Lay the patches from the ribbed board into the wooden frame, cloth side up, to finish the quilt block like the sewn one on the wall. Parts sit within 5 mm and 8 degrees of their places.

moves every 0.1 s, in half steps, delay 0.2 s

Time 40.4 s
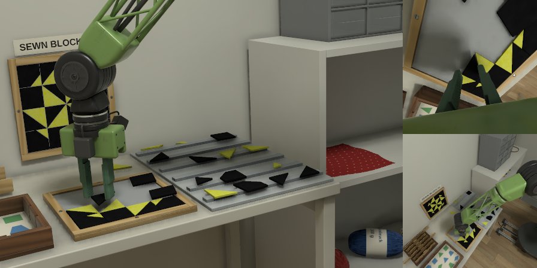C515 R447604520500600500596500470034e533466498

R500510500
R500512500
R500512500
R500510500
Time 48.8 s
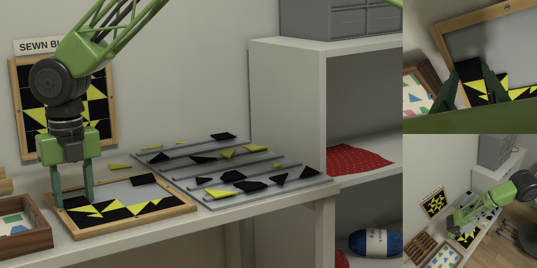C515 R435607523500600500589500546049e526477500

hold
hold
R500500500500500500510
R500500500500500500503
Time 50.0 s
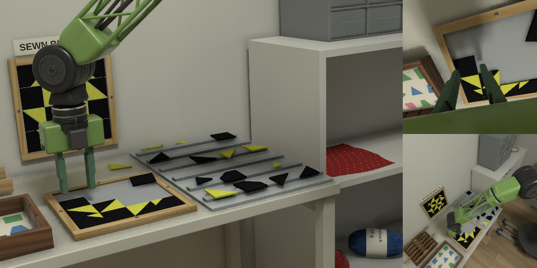C515 R437601525500600500587500549042e529473500

R578500574500472500500
R583498579500470500500
R585500580502470499500
R588500581502470499500
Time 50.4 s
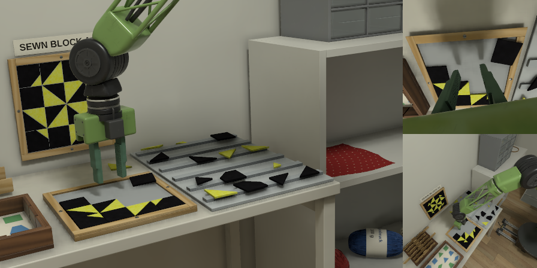C515 R450601537499600500578501562042e536466509

R588500581499470498500
R585500580499470498500
R584500578502470499500
R584500578502470499500
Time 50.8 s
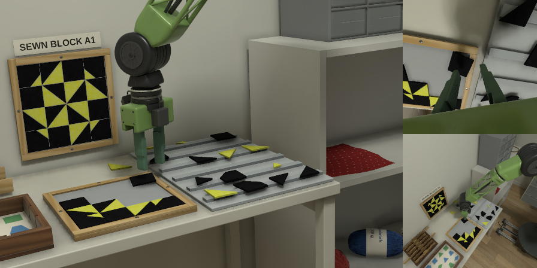C515 R472601557500600500559501580042e546458520

R577498572500472500500
R565500560500478500500
R549500544501484497500
R530500528501488497500
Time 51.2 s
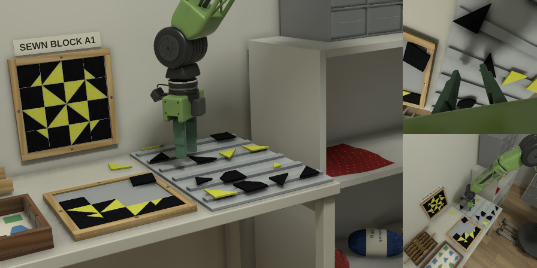C515 R489601574499600500541501591042e557453531

R516500515500494500500
hold
hold
hold
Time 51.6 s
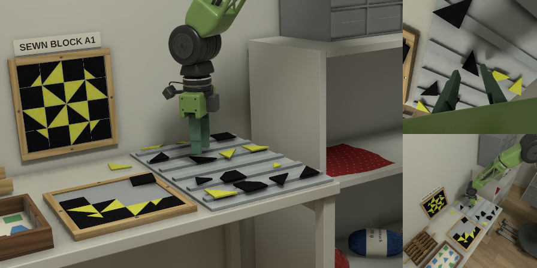C515 R495601579500600500534500594042e561452536

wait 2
R500506500
R498514501
R497520499
R499520498
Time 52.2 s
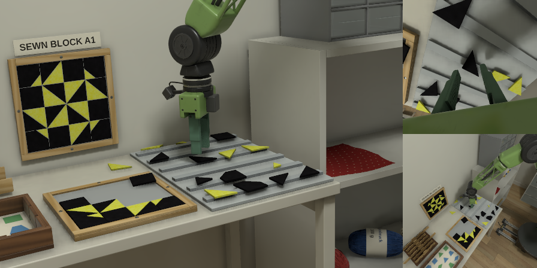C515 R495601579500600500534500594042e561452536

R499516498
R500512500
R500508500
R500504500
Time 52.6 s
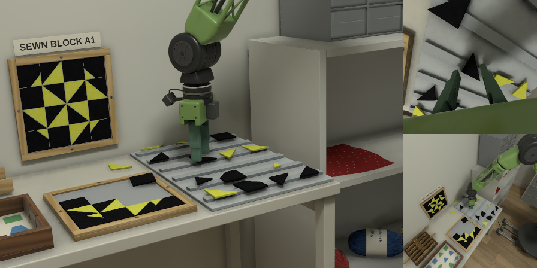C515 R495605579500600500534500594042e559455537

hold
R500500500500500500488
hold
hold
